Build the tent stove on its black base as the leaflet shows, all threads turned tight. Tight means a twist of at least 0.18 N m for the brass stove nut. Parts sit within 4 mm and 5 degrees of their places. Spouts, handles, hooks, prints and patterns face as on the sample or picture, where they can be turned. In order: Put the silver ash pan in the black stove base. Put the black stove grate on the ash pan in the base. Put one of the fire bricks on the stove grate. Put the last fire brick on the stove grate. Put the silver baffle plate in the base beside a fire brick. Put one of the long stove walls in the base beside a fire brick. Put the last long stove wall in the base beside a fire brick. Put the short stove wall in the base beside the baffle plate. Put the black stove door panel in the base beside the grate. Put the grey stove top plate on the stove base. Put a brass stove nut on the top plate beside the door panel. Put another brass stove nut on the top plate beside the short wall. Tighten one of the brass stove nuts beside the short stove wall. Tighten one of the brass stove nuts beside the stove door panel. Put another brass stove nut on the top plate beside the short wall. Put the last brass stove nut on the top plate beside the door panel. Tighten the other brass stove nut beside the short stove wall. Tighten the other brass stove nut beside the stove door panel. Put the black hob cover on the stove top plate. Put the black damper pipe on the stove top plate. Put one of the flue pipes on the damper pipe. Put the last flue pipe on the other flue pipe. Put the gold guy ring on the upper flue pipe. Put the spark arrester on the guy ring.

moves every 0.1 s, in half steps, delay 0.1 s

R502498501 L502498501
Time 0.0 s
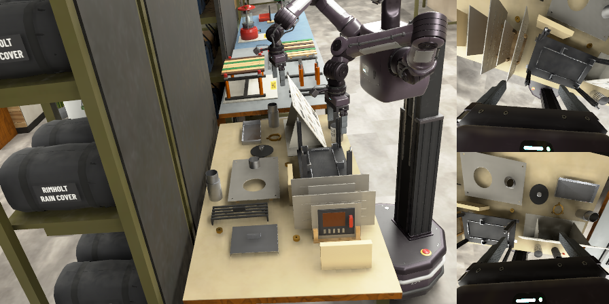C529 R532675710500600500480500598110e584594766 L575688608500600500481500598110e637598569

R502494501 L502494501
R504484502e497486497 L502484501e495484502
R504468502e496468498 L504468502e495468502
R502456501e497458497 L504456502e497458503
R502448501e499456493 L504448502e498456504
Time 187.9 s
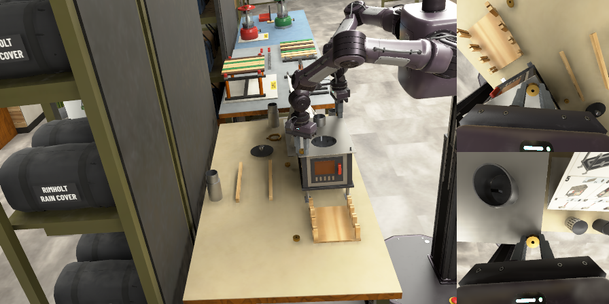C529 R592713680500600500502500600024e627619740 L542712609500600500430500572025e577600556

R503498499500522500500 L503498499500522500500
L503498499500504500500
hold
hold
hold
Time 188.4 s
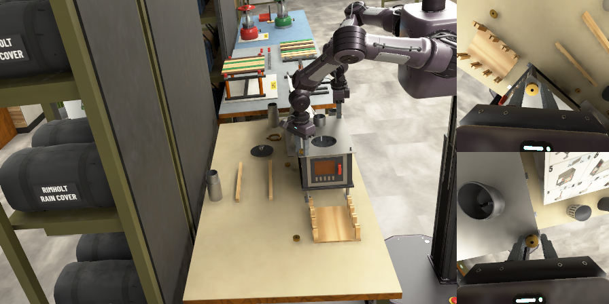C529 R592713681500600500522500598033e627619741 L542712609499600500446500584033e577597558

hold
hold
hold
R503498499500450500500 L503498499500450500500
R503498499500400500500e495492498 L503498499500400500500
R502500496500386500500 L502500496500386500500
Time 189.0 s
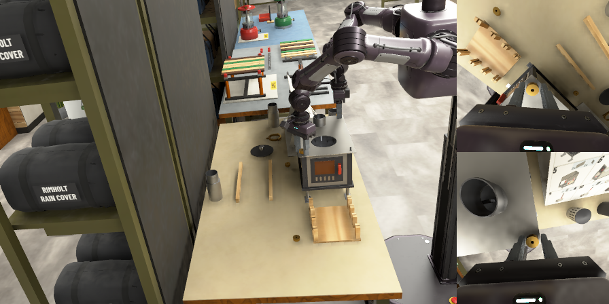C529 R592712681500600500505500600033e627619741 L542712609500600500433500574033e577599557

R502498496502384501500 L502500496500384500500
R503498499502384501500e493494497 L502500496500384500500
R501498498500384500500 L503498499500384500500
R503498499500384500500 L503498499499384502500
R503498499500384500500e495494498 L503500499499384502500
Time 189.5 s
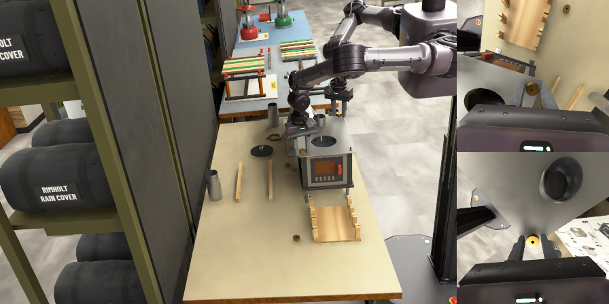C529 R592713681500600500413500549033e626618740 L542712609500600500404500472033e575608551

R503500499500384500500 L503500497502384501500
R502498496500384500500 L502498496502386501500
R502498496500384500500e493500497 L502498496500386500500e499514502
R501498498499384502500e495488498 L503500499500384500500e500506504
R503500499499384502500 L503500499500384500500e498502504
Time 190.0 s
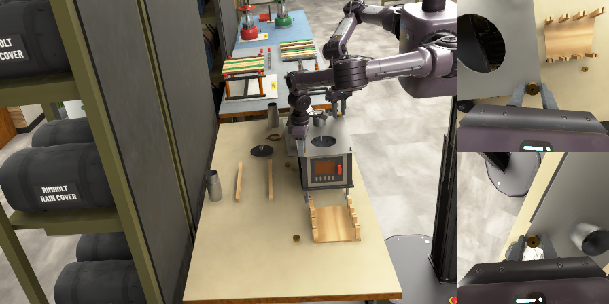C529 R592712680500600500412500453033e626617740 L542712609500600500472500404033e575616548

R503498499500384500500 L503498497500384500500e500500504
R503498499500384500500 L503496499500384500500e499498506
R502498496500384500500 L503500499500384500500e499496508
R502498496499384502500 L503500497500384500500e498504504
R503498499499384502500 L503498499500384500500e498504504
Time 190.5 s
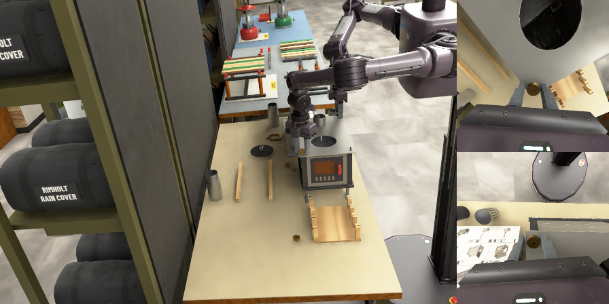C529 R592713681500600500515500401033e625614739 L542712609500600500581500442033e575615548

R503498499500384500500 L502498496500384500500e498502504
R503498499500384500500 L503498497500384500500e500502504
R501498498500384500500 L503498499500384500500e498502505
R502500496500384500500 L501500498500384500500e499504506
R503500497500384500500 L502500496500384500500e500502504
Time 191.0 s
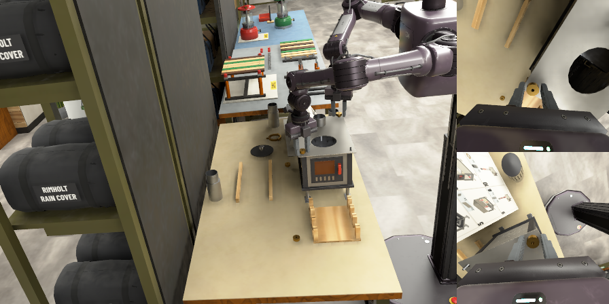C529 R592712681500600500596500471033e624611739 L542712609500600500588500548033e575616548

R503496499499392502467 L502498496500392500467
R503498499499434502500 L503498497500434500500
R501500498502478501500 L503498499500478500500
hold
hold
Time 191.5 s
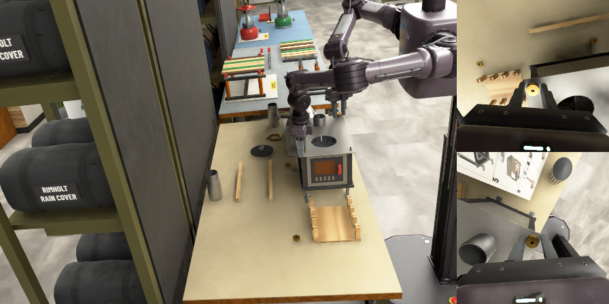C529 R592713681500600500590500544028e624611739 L542712609500600500532500595033e575618548

hold
hold
hold
R503498499500550500500 L503500499502550501500e499482506
R503498499500600500500 L503500499502600501500
R503498499500616500500 L503500497500614500500
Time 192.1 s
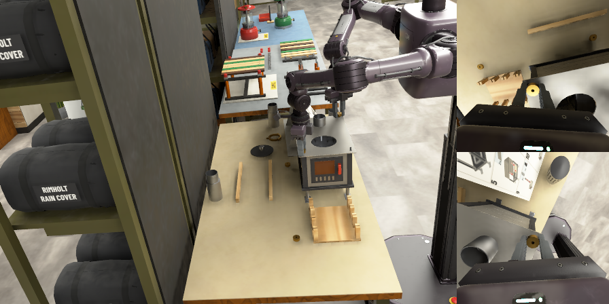C529 R592713681500600500596500529024e624611739 L542712609500600500547500589024e575616548

R503498499500616500500e500504500 L503500497500616500500e499472517
R503498499500616500500 L503500497500616500500
R503498499500616500500 L502500496500616500500
R503498499500616500500 L502500496500616500500e502468525
R503498499500616500500e500502500 L501500498500616500500
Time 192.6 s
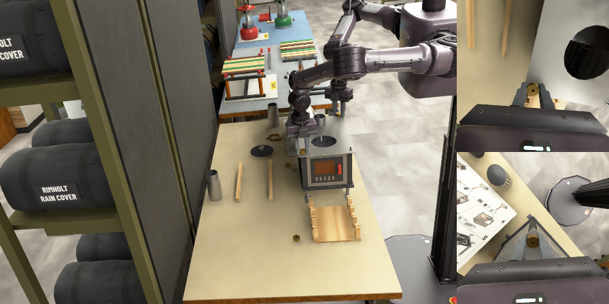C529 R592713681500600500568500427024e625614739 L542712609500600500600500497024e575608551

R503498499500616500500 L501500498499616502500
R503498499500616500500 L501500498499616502500e502488516
R503498499500616500500 L501500498500616500500e500498509
R503498499500616500500 L501500498500616500500e499502506
R503498499500616500500 L501500498500616500500e499504502
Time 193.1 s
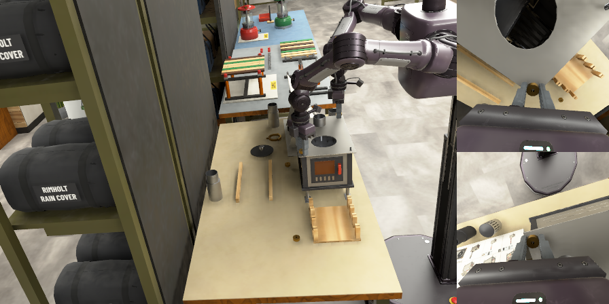C529 R592713680500600500464500407024e625615740 L543712609500600500541500409024e576601556

R503498499500616500500 L501500498500616500500e499504502
R503498499500616500500 L501500498502616501500e498506504
R503498499500616500500 L500500500502616501500e499502502
R503498499500616500500 L500500500502616501500e498506504
R503498499500618500500 L500500500502616501500e499504502
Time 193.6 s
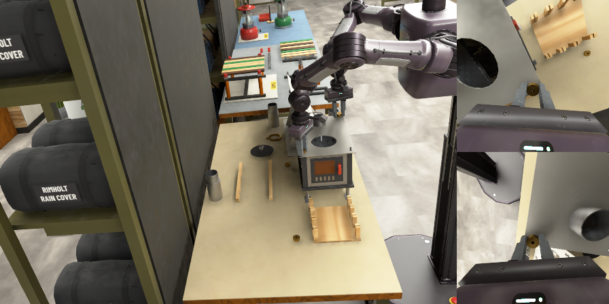C529 R592713680500600500400500492024e626617740 L543712609500600500436500424024e576601556

R504498500500618500500 L500500500502616501500e499504502
R504498500500616500500 L500498500500616500500e498506504
R504498500500616500500 L502498501500616500500e498506504
R504498500500616500500 L502498501500614500500e499502506
R504498500500616500500 L502498501501616498500
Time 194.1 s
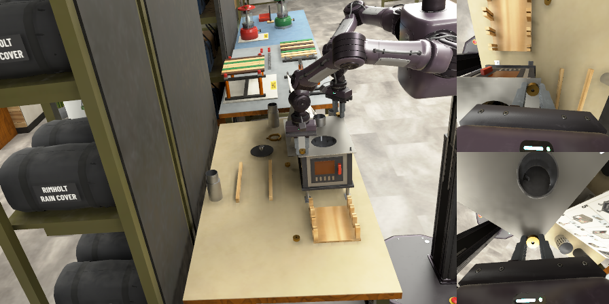C529 R592713680500600500450500586024e626618740 L542712608500600499403500525024e576601556

R504498500500608500510e496498498 L502498501501608498510
R504498500500566500509 L502498501500566500509
R504498500500522500500 L503498499500522500500
hold
hold
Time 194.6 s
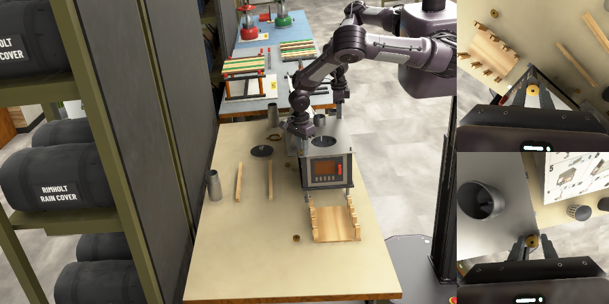C529 R592713681500600500522500598034e627619740 L542712609500600500445500584030e577597559

hold
hold
hold
R502498496
hold
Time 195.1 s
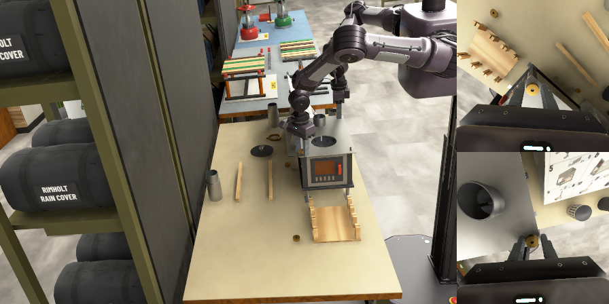C529 R592713681500600500522500598033e627619740 L542712609500600500445500584033e577597559

hold
R503498499500450500500 L503500499500450500500
R503498499500400500500 L503500499500402500500e490546474
R501498498500386500500 L502498496500386500500
R502498496502384501500 L502498495500384500500
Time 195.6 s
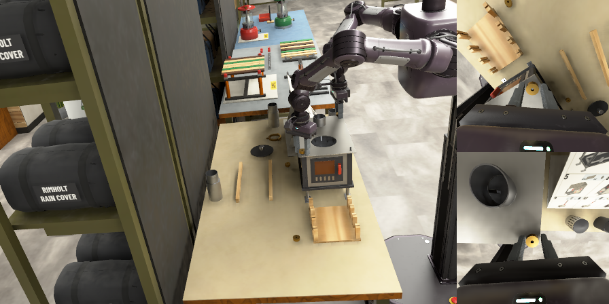C529 R592713681500600499484501599033e627618740 L542712609500600500418500558033e576601555

R502498496501384503500 L501500498499384502500
R503498499500384500500e494492499 L503500499499384502500
R502498501500384500500 L504498500500384500500
R503498499500384500500 L502498496500384500500e499526493
R503500497500384500500 L502500496500384500500
